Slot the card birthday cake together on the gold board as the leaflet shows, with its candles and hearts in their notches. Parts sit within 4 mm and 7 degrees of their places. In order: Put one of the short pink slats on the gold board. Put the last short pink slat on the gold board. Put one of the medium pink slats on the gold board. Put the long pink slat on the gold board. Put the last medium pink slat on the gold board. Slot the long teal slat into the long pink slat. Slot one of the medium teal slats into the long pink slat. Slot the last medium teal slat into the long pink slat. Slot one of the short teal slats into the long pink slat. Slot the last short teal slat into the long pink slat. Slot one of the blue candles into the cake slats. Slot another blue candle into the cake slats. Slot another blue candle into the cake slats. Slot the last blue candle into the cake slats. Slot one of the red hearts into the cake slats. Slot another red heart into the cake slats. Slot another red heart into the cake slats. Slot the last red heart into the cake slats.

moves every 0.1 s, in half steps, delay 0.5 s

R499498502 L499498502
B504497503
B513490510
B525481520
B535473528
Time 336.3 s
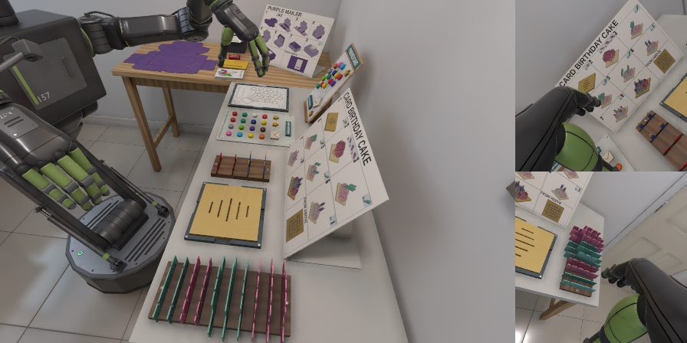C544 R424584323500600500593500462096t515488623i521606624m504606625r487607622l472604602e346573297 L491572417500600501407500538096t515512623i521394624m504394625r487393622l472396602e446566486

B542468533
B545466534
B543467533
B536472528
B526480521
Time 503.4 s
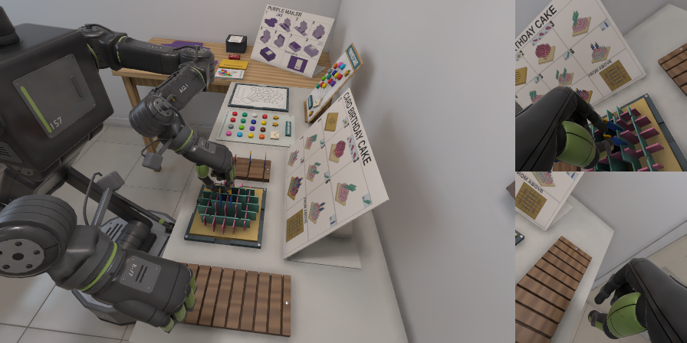C544 R470611287500600501599500489002t515534625i516559625m506544574r490541566l479539559e374558263 L482618352508600500400508497002t515466624i516440626m506457573r490459565l479461559e459577429

hold
hold
hold
hold
L499492502
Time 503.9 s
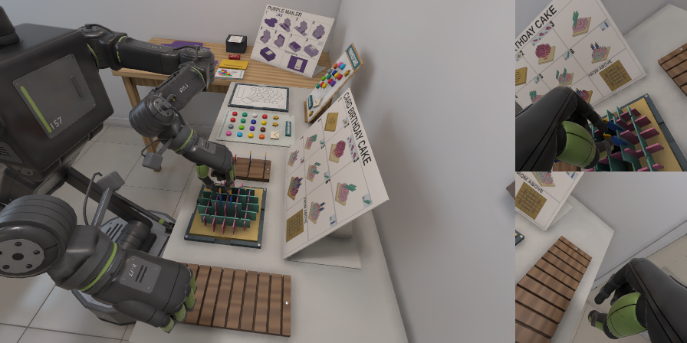C544 R470611287500600501599500489002t515534625i516559625m506544574r490541566l479539559e374558263 L482618352508600500400508497002t515466624i516440626m506457574r490460566l479461560e459577429

L500486503
L499474504
L502466511
L515476533
L531494560e511496555
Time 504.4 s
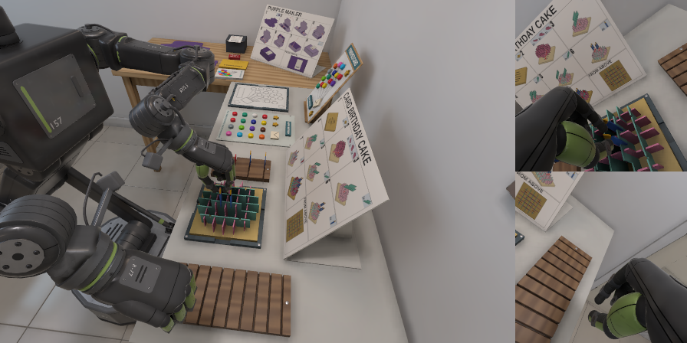C544 R470611287500600501599500489002t515534625i516559625m506544574r490541566l479539559e374558263 L482618352508600500400508497002t515466624i516440626m506457574r490460566l479461560e459577429

L539510578500502500500e510500574
L543518586
L544522589
L543520586
L543520586501500498500
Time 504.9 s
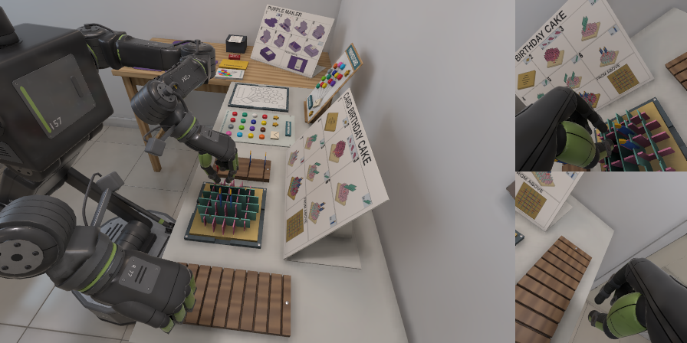C544 R470611287500600501599500489002t515534625i516559625m506544574r490541566l479539559e374558263 L483613355508600500400508497002t515466624i516440626m506457574r490460566l479461560e460574431

L543520586e486510579
L545522588500502500500e482508579
L544522585e480508572
L542520581e478510563
L535520570e481508550
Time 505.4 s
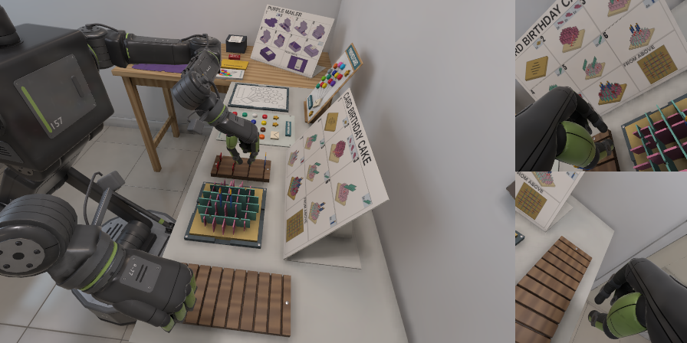C544 R470611287500600501599500489002t515534625i516559625m506544574r490541566l479539559e374558263 L497618380508600500400508498002t515466624i516440626m506457574r490460566l479461560e461577454

L523522549
L509524524
L503514510
hold
hold
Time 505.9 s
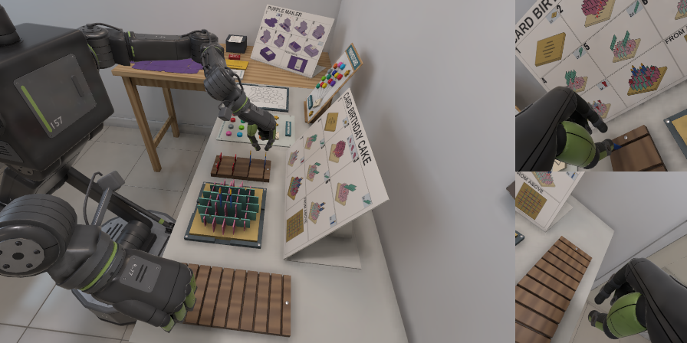C544 R470611287500600501599500489002t515534625i516559625m506544574r490541566l479539559e374558263 L509624403508600501400508499002t515466624i516440626m506457574r490460566l479461560e456580474

hold
L497510500500500497500
L496522499
L497524500
L499518502
L499510502
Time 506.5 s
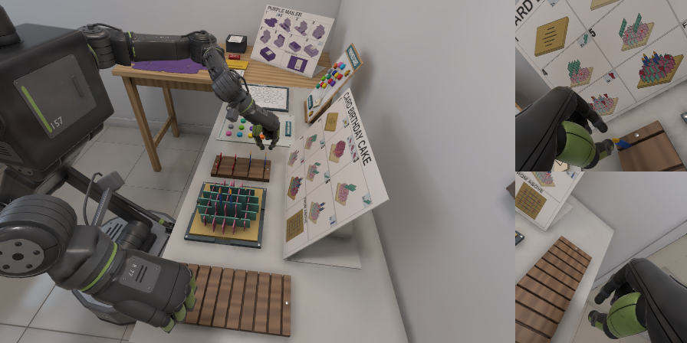C544 R470611287500600501599500489002t515534625i516559625m506544574r490541566l479539559e374558263 L512629407508600501400508499002t515466624i516440626m506457574r490460566l479461560e454582479

hold
hold
Lt500496500i501506500
hold
Lt500496500i501507499
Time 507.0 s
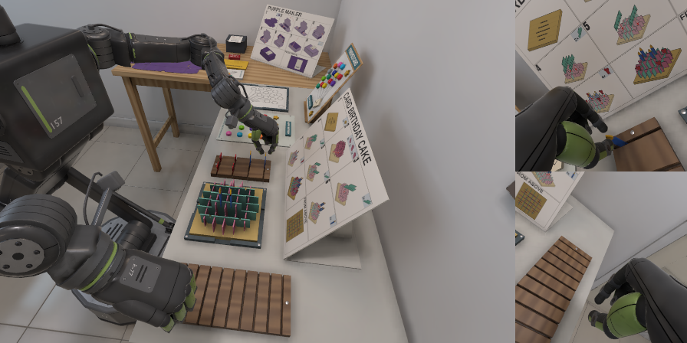C544 R470611287500600501599500489002t515534625i516559625m506544574r490541566l479539559e374558263 L512634407509600501400509499002t515466624i516440626m506457574r490460566l479461560e454584479

Lt500496500i500505499
Lt500496500
Lt500498499
Lt501497498i501505498m500500498r500499498l500499498
Lt501495498i501506498m500500497r500500497
Lm500500497l500500497
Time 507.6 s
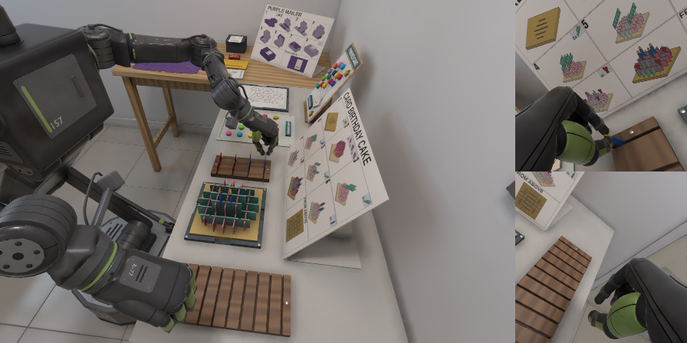C544 R470611287500600501599500489002t515534625i516559625m506544574r490541566l479539559e374558263 L512634407509600501400509499000t515463624i516446626m506457574r490460566l479461560e454585479

L496496502m500500497r500500497l500500498
L497484500m500500497l500500498
L498470499r500499498
L491460486
L480454470
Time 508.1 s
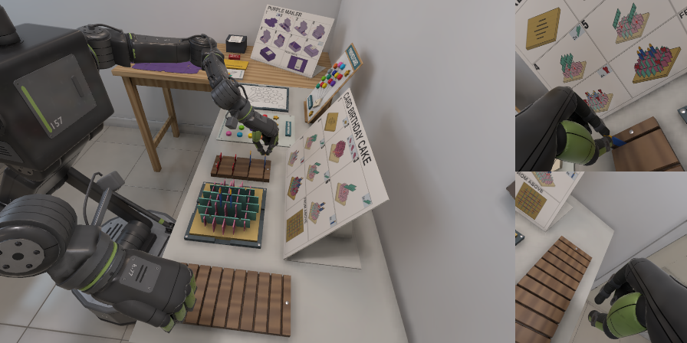C544 R470611287500600501599500489002t515534625i516559625m506544574r490541566l479539559e374558263 L512634407509600501400509499000t515462624i517448625m506457573r490460565l479461558e454585479

L469456445e519478457
L458460425e523478442
L454462417e523482428
L454462417e520482425
L454464417e516482420
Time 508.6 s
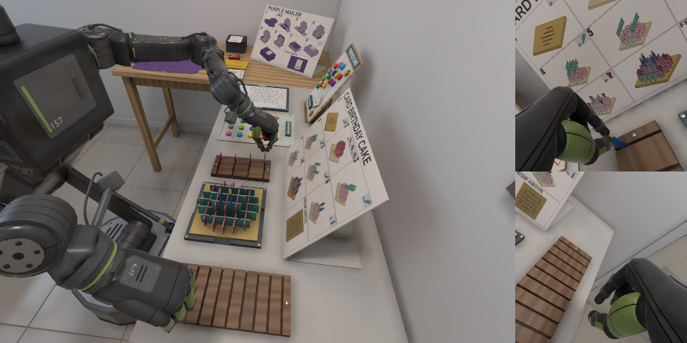C544 R470611287500600501599500489002t515534625i516559625m506544574r490541566l479539559e374558263 L511629406509600500400509499000t515461624i517448625m506457569r490459561l478460555e454583478

L453462418e513478415
L455464422
L461470432
L473488453
L486506475
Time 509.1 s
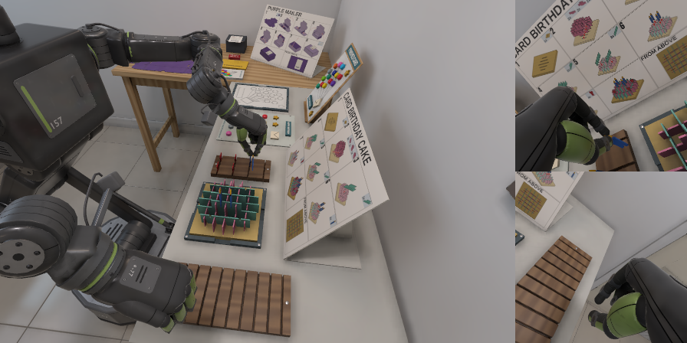C544 R470612287500600501599500489002t515534625i516559625m506544574r490541566l479539559e374558263 L500618386509600500400509499000t515461624i517448625m506457569r490459561l478460555e460577462

L493510492
hold
hold
hold
L503500502
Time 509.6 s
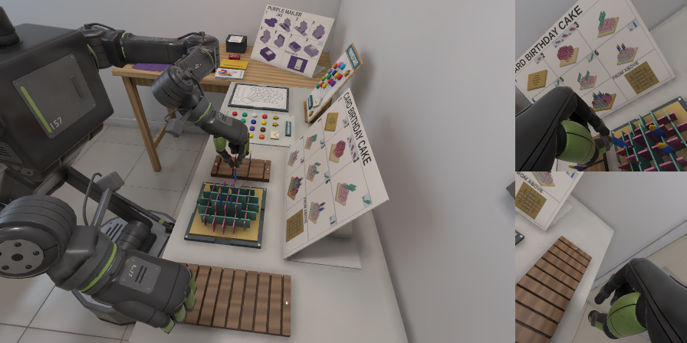C544 R470611287500600501599500489002t515534625i516559625m506544574r490541566l479539559e374558263 L490610367509600500400509499000t515461624i517448625m506457569r490459561l478460555e461573443

L506504505499500502500
L506508505
L502510504
L498510503
L496510502
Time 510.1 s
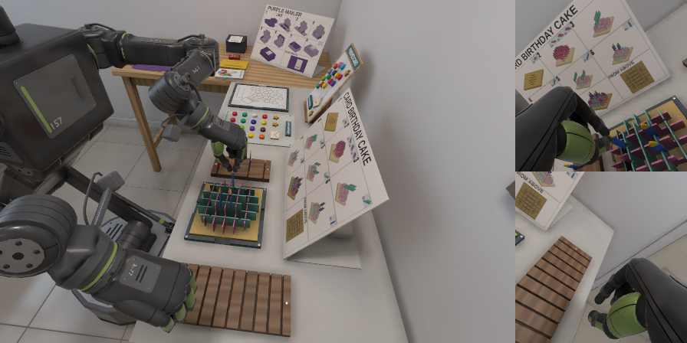C544 R470611287500600501599500489002t515534625i516559625m506544574r490541566l479539559e374558263 L489612364509600500400509499000t515461624i517448625m506457569r490459561l478460555e461574441

L499510502
L499512502
L499512502
L498510503
hold
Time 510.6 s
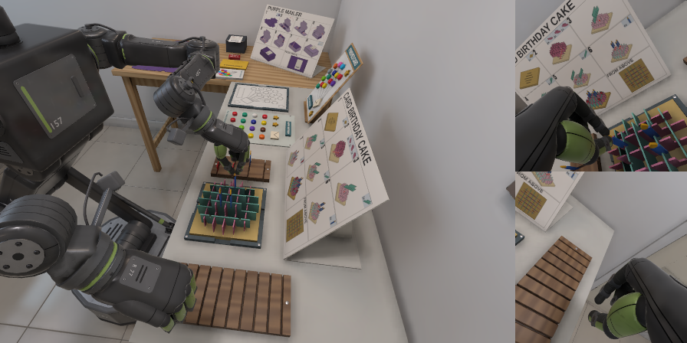C544 R470611287500600501599500489002t515534625i516559625m506544574r490541566l479539559e374558263 L490615365508600500400508499000t515461624i517448625m506457569r490459561l478460555e461575442

hold
L499500502
hold
Lt500497499i501504499
Lt500499500i500501500
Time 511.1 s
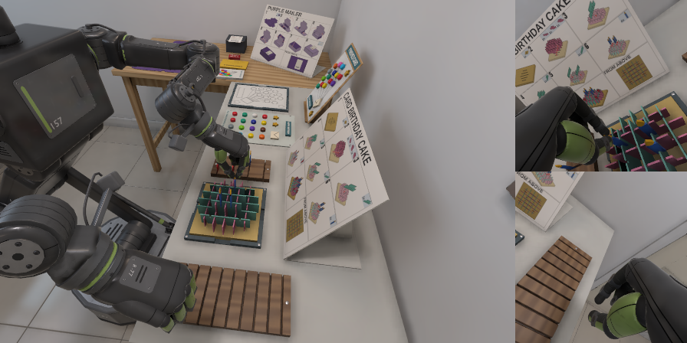C544 R470611287500600501599500489002t515534625i516559625m506544574r490541566l479539559e374558263 L490618365508600500400508499000t515461624i517448625m506457569r490459561l478460555e461578442

Lt500501500i500499500
Lt500503500i499497500
Lt500504500i499496500
hold
Lt500501500i499496500m500500502r500500502l500500502
hold
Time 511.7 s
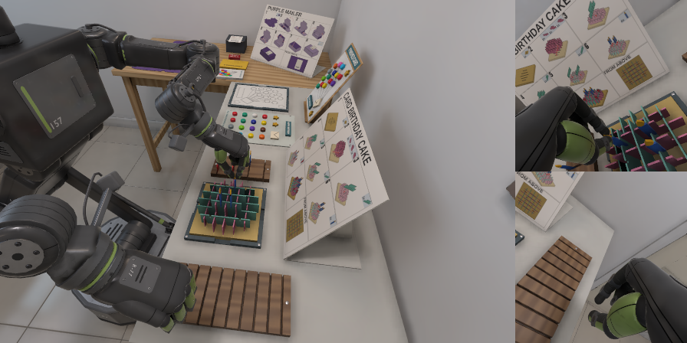C544 R470611287500600501599500489002t515534625i516559625m506544574r490541566l479539559e374558263 L490618365508600500400508499000t515462624i516447626m506457569r490459561l478460555e461578442

Lm500500504r500500502l501501502
Lm500500502r500500502l501500502
Lt500501500i500499500m500500502r500500502
Lm500500502r500500502l500500502
hold
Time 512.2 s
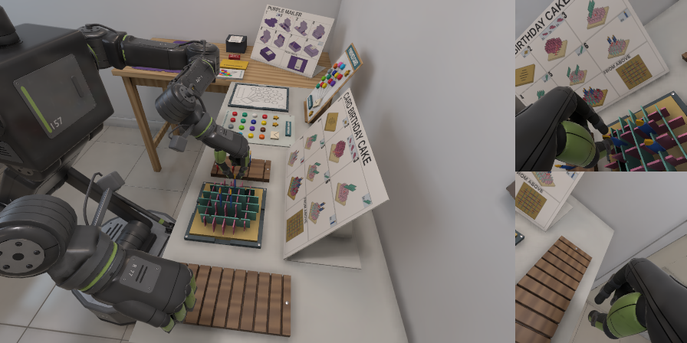C544 R470611287500600501599500489002t515534625i516559625m506544574r490541566l479539559e374558263 L490619365508600500400508499000t515465624i516443626m506457569r490459561l478460556e461578442

Lr500501501
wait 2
L498492503
L498484503
L498472506e501478498
L501464516
L507482545
L513508577
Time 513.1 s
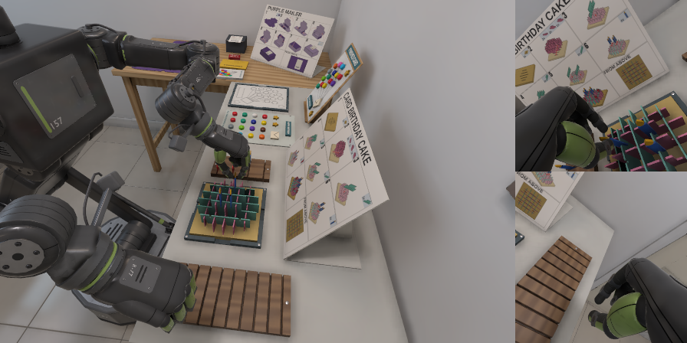C544 R470611287500600501599500489002t515534625i516559625m506544574r490541566l479539559e374558263 L490618365508600500400508499002t515466624i516441626m507457574r490460566l478461560e461578442

L517526595
L520532601
L518534600e480516592
L516532596e474512590
L516530593e470512582
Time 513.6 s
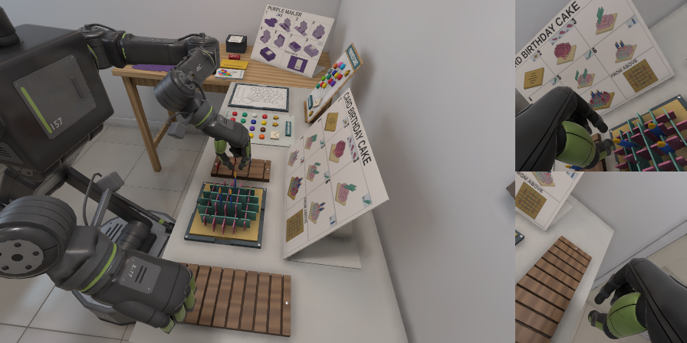C544 R470611287500600501599500489002t515534625i516559625m506544574r490541566l479539559e374558263 L491613369509600500400509499002t515466624i516441626m507457574r490460566l478461560e461574446

L514532585e468514574
L510528557e477508548
L503526530e489510519
L500516510
hold
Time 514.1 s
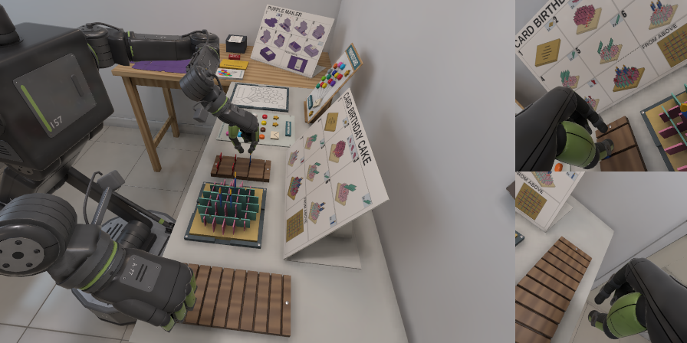C544 R470611287500600501599500489002t515534625i516559625m506544574r490541566l479539559e374557263 L496621395509600500400509499002t515466624i516441626m507457574r490460566l478461560e457579472

hold
hold
hold
hold
L499508502
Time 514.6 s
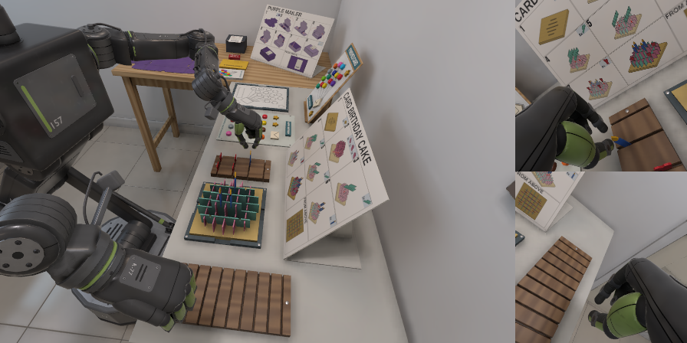C544 R470611287500600501599500489002t515534625i516559625m506544574r490541566l479539559e374558263 L499629408509600500400509499002t515466624i516441626m507457574r490460566l478461560e452582484

L500518503
L500520503
L499518502
L497510500501500498500
hold
hold
